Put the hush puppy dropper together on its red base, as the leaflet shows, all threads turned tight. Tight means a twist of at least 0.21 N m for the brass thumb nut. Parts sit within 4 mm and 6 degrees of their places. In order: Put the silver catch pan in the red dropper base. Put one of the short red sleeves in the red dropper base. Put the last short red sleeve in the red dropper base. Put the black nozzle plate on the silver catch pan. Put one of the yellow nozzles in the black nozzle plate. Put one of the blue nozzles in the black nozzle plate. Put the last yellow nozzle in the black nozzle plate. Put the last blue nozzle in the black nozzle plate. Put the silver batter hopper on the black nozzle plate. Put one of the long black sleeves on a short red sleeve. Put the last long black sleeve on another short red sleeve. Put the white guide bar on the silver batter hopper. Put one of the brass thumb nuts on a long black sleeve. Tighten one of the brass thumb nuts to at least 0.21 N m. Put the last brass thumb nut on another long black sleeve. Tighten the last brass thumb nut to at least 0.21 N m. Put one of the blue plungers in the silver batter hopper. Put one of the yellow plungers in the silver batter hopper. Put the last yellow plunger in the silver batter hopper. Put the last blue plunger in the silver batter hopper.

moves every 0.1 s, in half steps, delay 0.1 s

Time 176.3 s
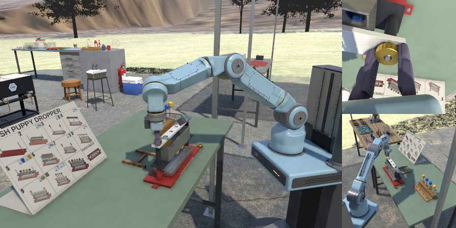C519 R487609467501600501497501400027e558546505

R496502502500554500500
R493502505500582500500
R493502505500588500500
R496502505500564500500e497504497
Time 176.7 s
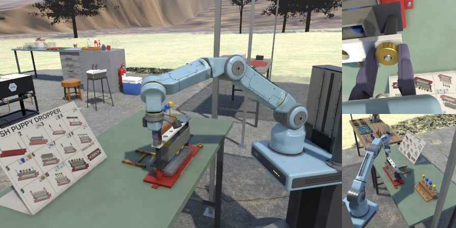C519 R486609468501600500450501413027e558547502

R499502504500544500500
R499502504500538500500
R499502504500536500500
R499502504500536500500
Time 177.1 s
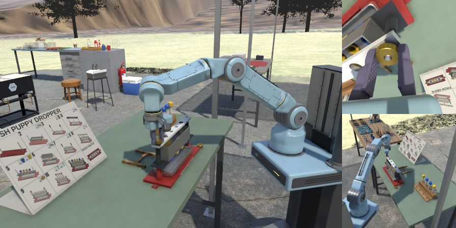C519 R485609468501600500424501435027e558547502

R499502504500546500500
R498502509500574500500
R499502510500596500500
R501502511500604500500
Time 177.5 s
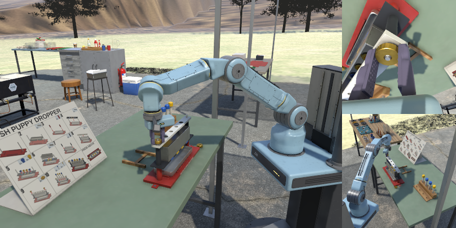C519 R484609470501600499403501477027e559547500

R502502513500600500500
R504502508500578500500
R505502507500560500500
R503502505500552500500
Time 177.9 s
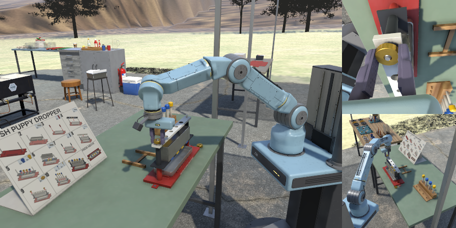C519 R484609472500600498409501542027e561546497

R505502504500550500500
R505502504500550500500
R505502504500550500500
R505502504500550500500
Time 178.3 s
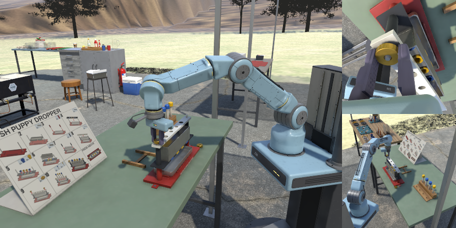C519 R485609473500600498431501573027e562545495

R498500499500486500500
hold
hold
hold
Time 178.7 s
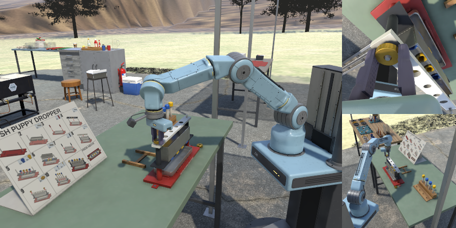C519 R485609473500600498431501572027e562545496

hold
R500500500500508500500
R502500501500518500500
R502500501500516500500
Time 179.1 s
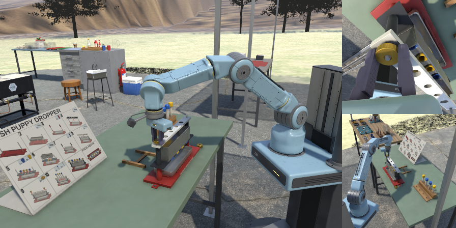C519 R485609473500600498435501576027e563545495

hold
R500500500
hold
R500500500500502500513
hold
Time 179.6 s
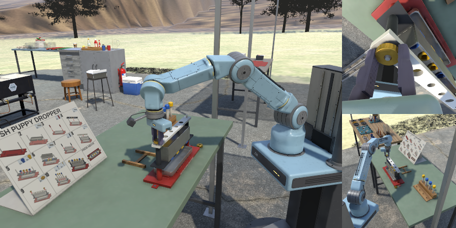C519 R485609473500600498437501578028e563545495

hold
hold
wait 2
R499492502500500500505
R497480503
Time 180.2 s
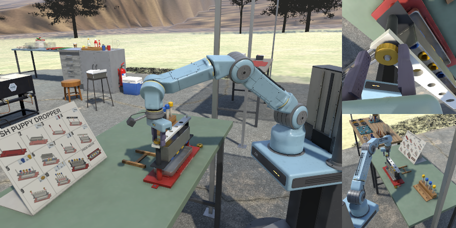C519 R485609473500600498437501578040e563545495

R499464507
R504454511499500502500
R513458522496498505500
R524468536492496509500
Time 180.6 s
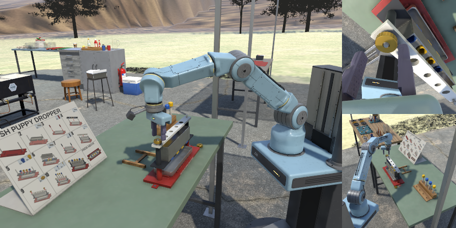C519 R486601475499600498437501578045e565540498

R534482555490494512500
R543492570487492515500
R549498581486490517500
R554498585484490518500
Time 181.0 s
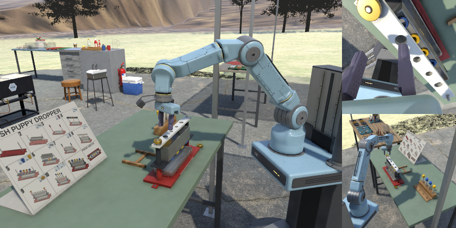C519 R493598488489599489433501574045e578524509

R554498585483490517500
R555500586483490517500
R555500586483490517500
R555498586481490516500
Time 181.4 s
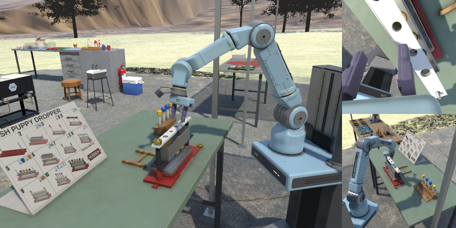C519 R505598507477594475427500569045e592514524

R554498585481490516500
R554498585481490516500
R554500582481490516500
R550504577483490514500
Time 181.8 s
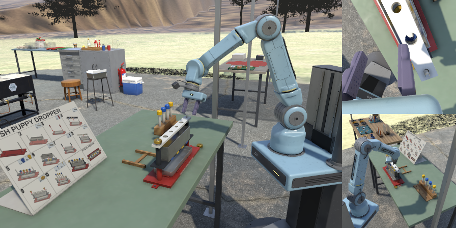C519 R517597526468586460423500563045e602509536

R542518567485490511500
R533534551488492508500
R523562538490494505500
R518584526493496505500
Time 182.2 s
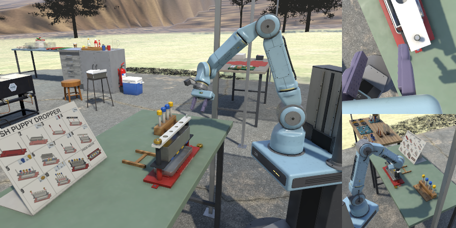C519 R526603539464578450419500559045e600510544

R513596519496498505500
R510600513497498503500
R508600512
R508596512499498502500e436550553
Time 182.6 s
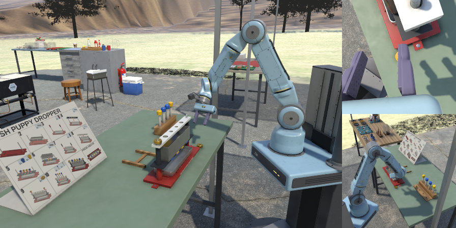C519 R528624543463576446418500557045e586519553

R508582509e449548551
R506564508499500502500e459542539
R505542504
R502526504
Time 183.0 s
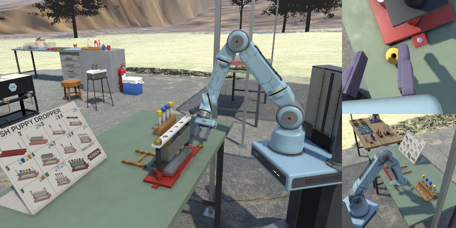C519 R530640545462575445418500557045e577527561

R502512501
hold
hold
hold
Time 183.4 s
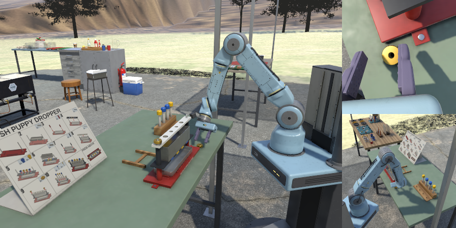C519 R530643546462575445418500557045e576529562

R499510502499498502500
R497520500
R497524500
R501522498
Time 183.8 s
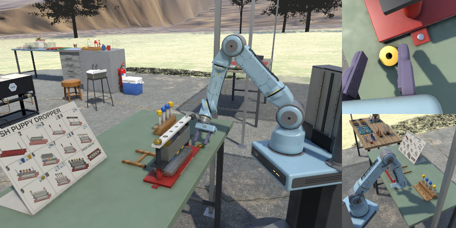C519 R530645546462574444417499556045e574530564

R503520500
R504516498
R501508498
hold
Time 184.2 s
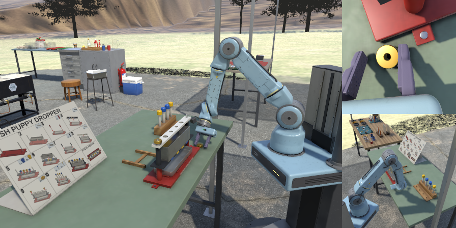C519 R530649545462574445417499556045e572534565

hold
hold
R500500500500500500474
hold
hold
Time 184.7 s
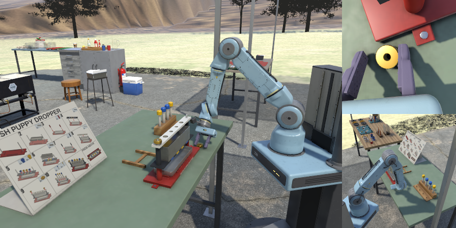C519 R530649545462574445417499556035e571534565

hold
hold
hold
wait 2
R500492500
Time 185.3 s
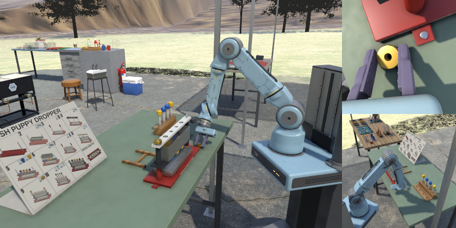C519 R530649545462574445417499556029e571534565

R500482500
R498468499
R497452500
R496434499500498500500
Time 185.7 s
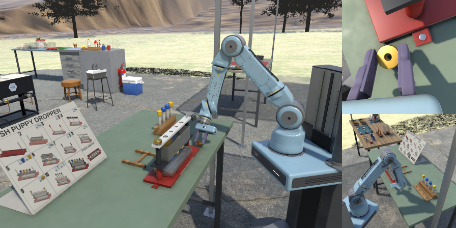C519 R530643545462574445417499556029e576529562

R493420499
R491410498498496499500
R490406497498496499500
R488402498500496500500
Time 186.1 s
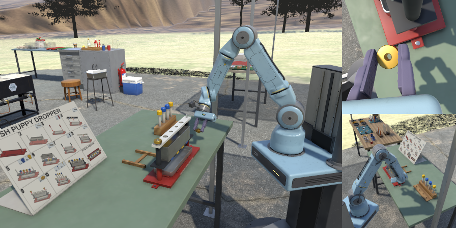C519 R528623545464574443416500554029e588518554

R488406498500496500500
R483420496500492500500
R475434495500490500500
R467454493500488500500
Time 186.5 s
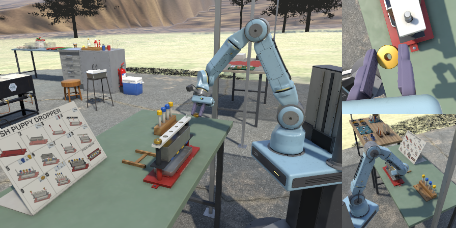C519 R524606544467574442413500549029e596513549

R464470493500486500500
R470484493500488500500
R480492496499492502500
R491496498
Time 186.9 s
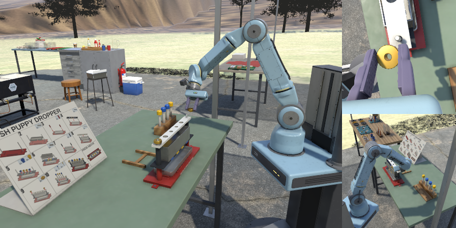C519 R518601543472574439409500542029e593515549

hold
hold
hold
R492500494
R486500488
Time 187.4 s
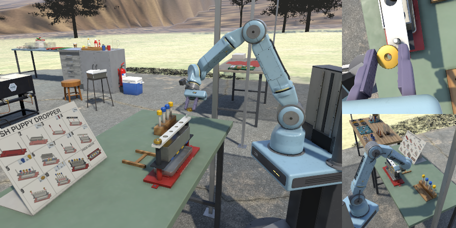C519 R517601542472574439409500541029e592515549

R485502484
R486502486
R489502488500500497500
R492504494
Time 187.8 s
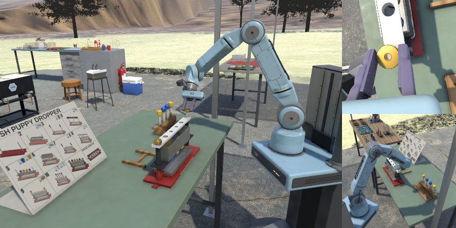C519 R514601539473574439409501541029e590516548

R497508497500500500500
R498512499
R500514500
R500512500
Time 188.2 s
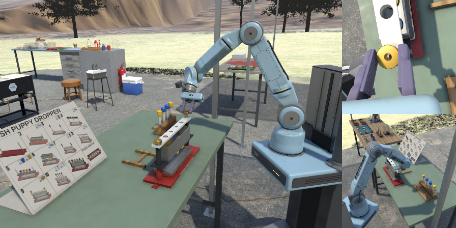C519 R514604539473574439409501541029e589516548

R500506500
R500502500
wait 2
R500504500
R500508500
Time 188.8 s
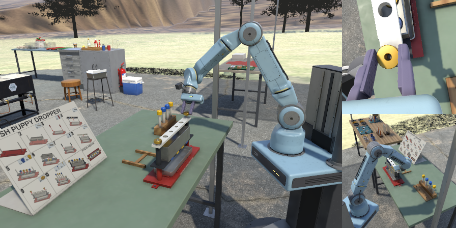C519 R514605539473574439409501541029e588517548

R500508500
R500506500
R500504500
hold
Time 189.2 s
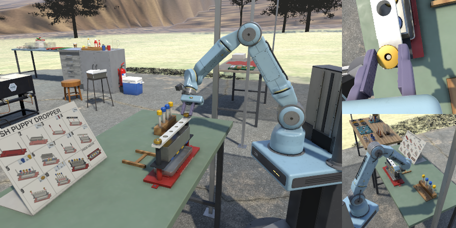C519 R514606539473574439409501541029e587517549

hold
R500502500500500500514
hold
hold
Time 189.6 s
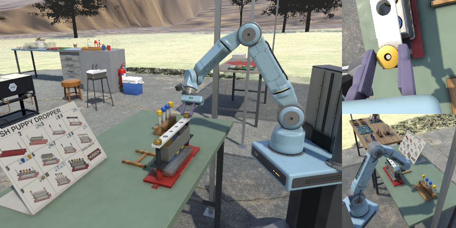C519 R514607539473574439409501541041e587517549

hold
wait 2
R497492500
R496480502
R499466502500496500500
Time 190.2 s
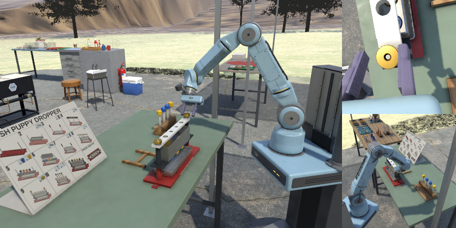C519 R513605539473574439409501541043e588517548

R500458500501492498500
R503464500503484500500
R504476498504474498500
R506488500507462498500
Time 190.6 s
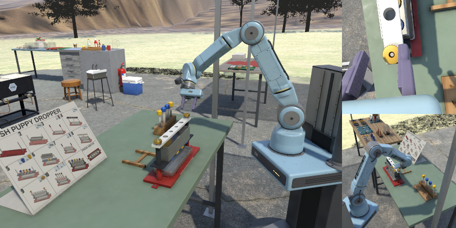C519 R514598539479575438406500533043e589516548

R508496499510452498500
R513502500511442499500
R513504500511436499500
R512504502512432502500
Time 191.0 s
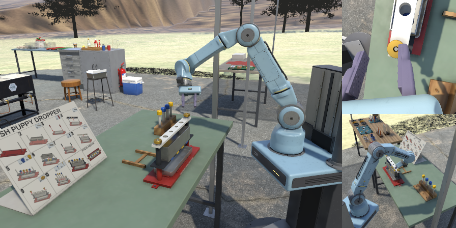C519 R516597539504580441400500494043e583520550

R510504503512430505500
R510502503512432505500
R509504502512434505500
R507502504510432506500
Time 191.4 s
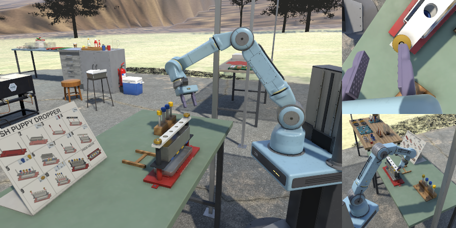C519 R518597540529586457417500445043e578524550

R509502505508432509500
R509504505507432511500e498502496
R506502505508430512500
R503502505505432512500
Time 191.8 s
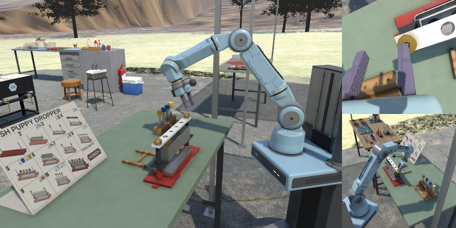C519 R520598541539590480455500411043e577524548

R503502503502432513500
R505502504502432513500
R502502504501430514500
R502502501498432514500
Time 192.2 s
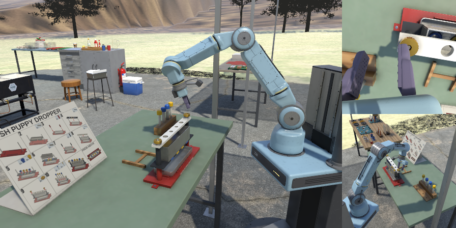C519 R521598542534594502507500400043e580521546

R503502503495434512500
R503500503495432512500
R500500500494432510500
R500502500494432510500
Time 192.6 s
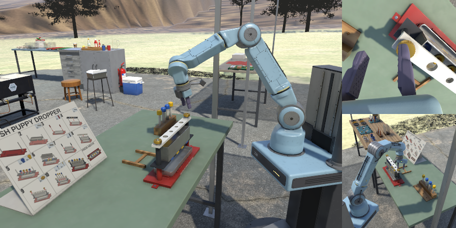C519 R521599542521597514556500417043e586518546

R500502500491432511500e530486515
R501500498488432508500
R503502500488434505500
R503502497488432505500
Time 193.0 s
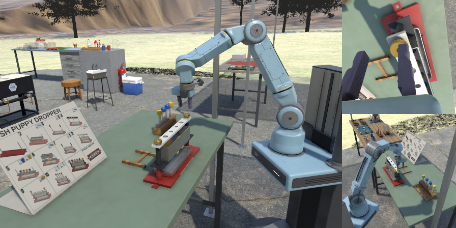C519 R521599542507599514590500456043e591515549

R504502495488432505500
R503508497487434502500
R503514497487438500500
R504516498488448498500
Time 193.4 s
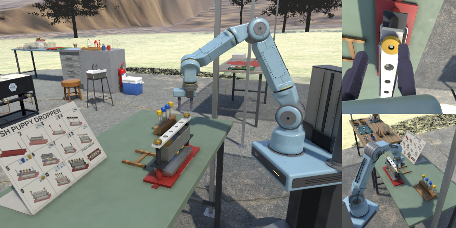C519 R522600541499600506600500506043e594515553

R504512498493458499500
R501508498496472499500
R501506498497484497500
R500504500498492499500
